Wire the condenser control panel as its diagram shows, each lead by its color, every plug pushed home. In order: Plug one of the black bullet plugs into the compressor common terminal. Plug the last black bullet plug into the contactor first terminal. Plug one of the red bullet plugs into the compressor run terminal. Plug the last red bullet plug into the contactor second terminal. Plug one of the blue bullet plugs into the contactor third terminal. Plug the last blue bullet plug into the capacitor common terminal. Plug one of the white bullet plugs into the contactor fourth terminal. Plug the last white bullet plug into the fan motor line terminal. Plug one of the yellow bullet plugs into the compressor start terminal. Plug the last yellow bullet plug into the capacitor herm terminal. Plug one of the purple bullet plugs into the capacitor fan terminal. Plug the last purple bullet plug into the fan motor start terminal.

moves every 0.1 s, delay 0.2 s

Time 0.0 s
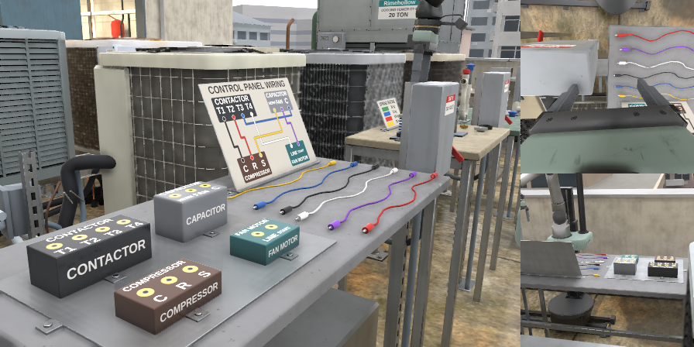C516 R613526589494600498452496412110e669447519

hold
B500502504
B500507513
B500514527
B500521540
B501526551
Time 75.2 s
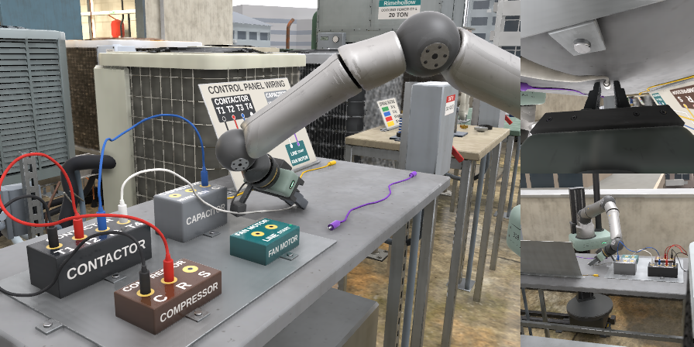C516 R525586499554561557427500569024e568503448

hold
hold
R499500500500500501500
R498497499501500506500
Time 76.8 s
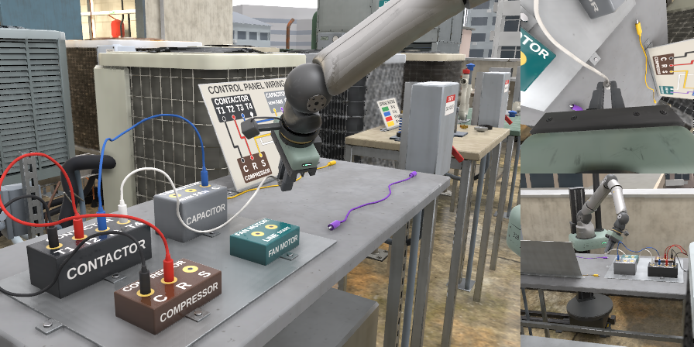C516 R514568473484583554473444578012e598472430

R491497462485506522500
R492498461483506520500
R492499460480506519500
R492498461479506518500
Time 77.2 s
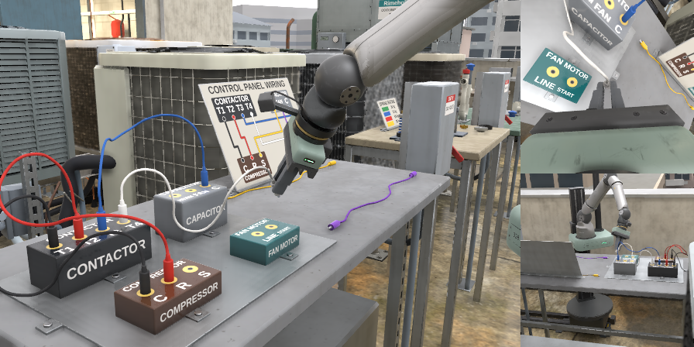C516 R510565456460583539500458591012e608467426

R492499463479505516500
R490505470482504510500
R488511481487503505500
R488512492493501502500
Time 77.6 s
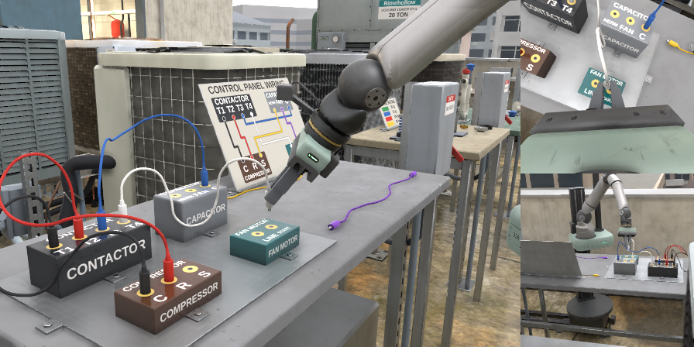C516 R507565439441579517515490598012e614464426

R491510498498500501500
R495506500499500501500
R499502500
hold
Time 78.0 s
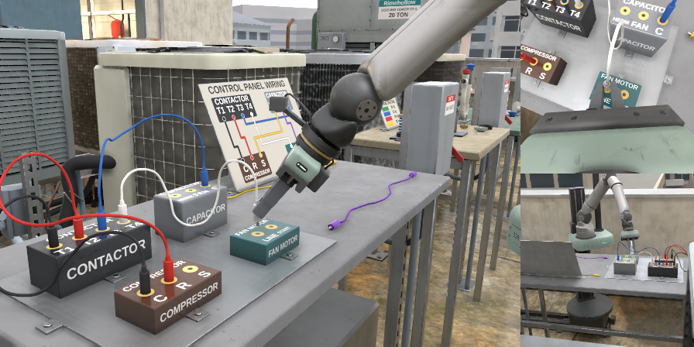C516 R502570436439579511518499598012e608466428

hold
hold
R501503500
R502507499500499499500
R501510499
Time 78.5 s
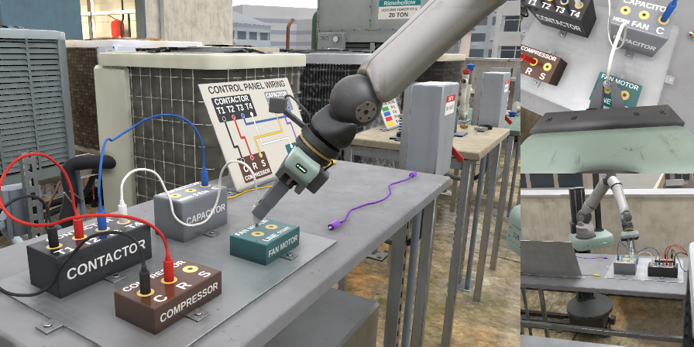C516 R502570436439578511518500598012e608466428

R500511500
R500515500500500499500
R500519501500500498500
R500517501500500497500
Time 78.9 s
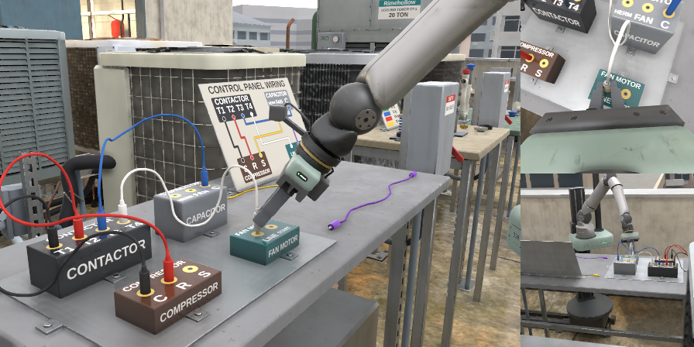C516 R503573436439579510517500599012e606468428

R500512500
R501505500501500498500
R501497500501500499500
R501496500
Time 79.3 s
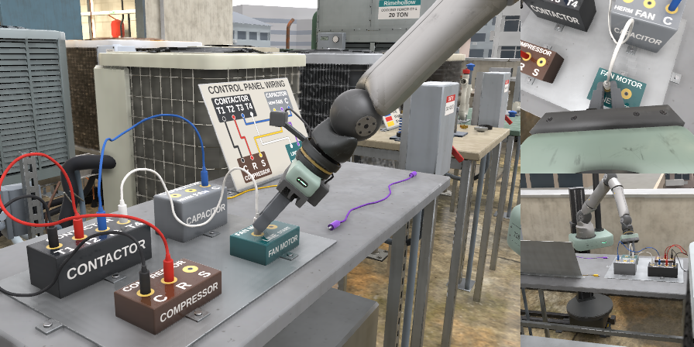C516 R503575436439579510517500599012e605468427

R501495500499500500500
hold
hold
R501496500500500501511
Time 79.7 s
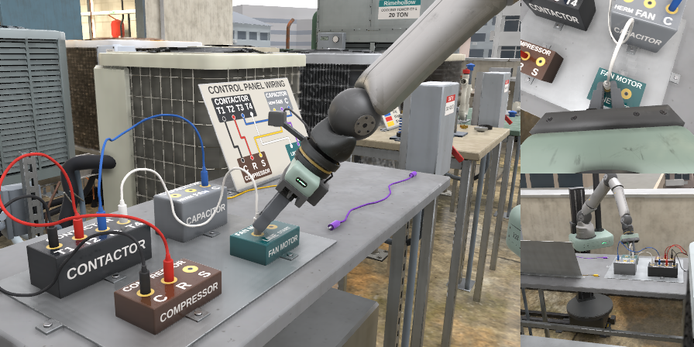C516 R503575436440579511517500599012e606468427

hold
hold
hold
R503498500501500499500
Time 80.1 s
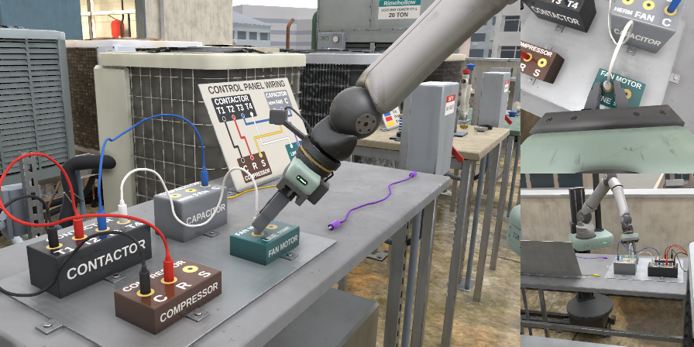C516 R503574436439579510517500599023e606468427

R510494499501500498500
R519488497501501497500
R529481497
R532481506500502498500
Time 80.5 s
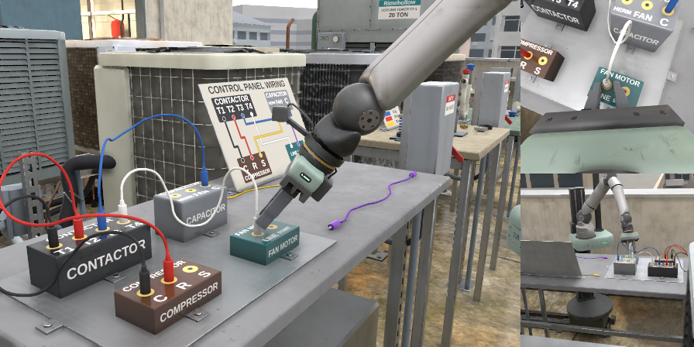C516 R505573435440579511517499599023e608467427

R528486522500505497500
R518493539500509497500
R511499552500511497500
R504502559500512498500
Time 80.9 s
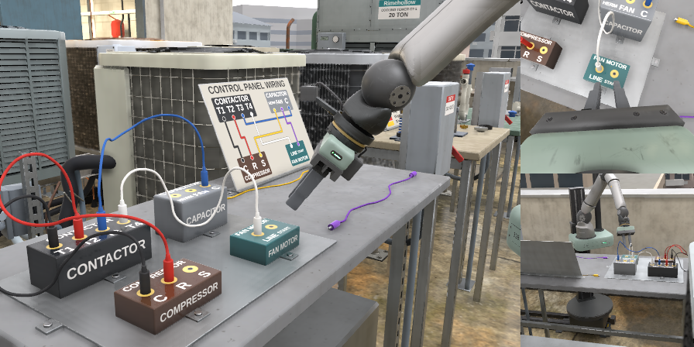C516 R517565439444581514521498598023e620460429

R497504559500513499500
R488506555500513500500
R475508551500512501500
R465510546500512502500
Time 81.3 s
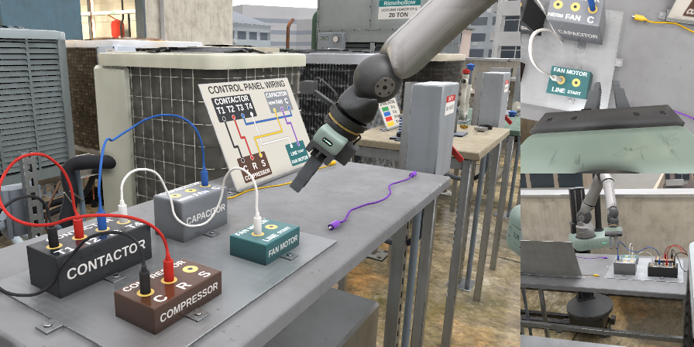C516 R519566464449583523538497592023e617458436

R460511544500512504500
R457510543500511504500
R456507541501510502500
R456505538501507501500
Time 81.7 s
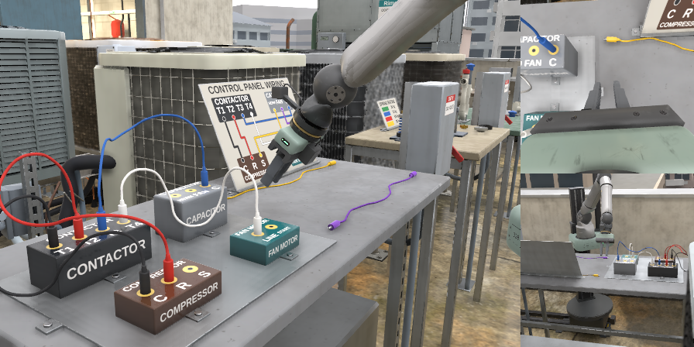C516 R505570485452582532555499584023e600466440

R455502534
R461500528500501500500
R472499518
R484498508
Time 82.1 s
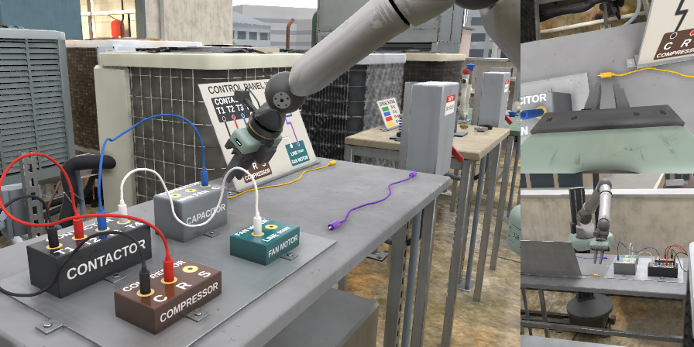C516 R485572502455581538564500577023e583479448

R494499503
hold
hold
hold
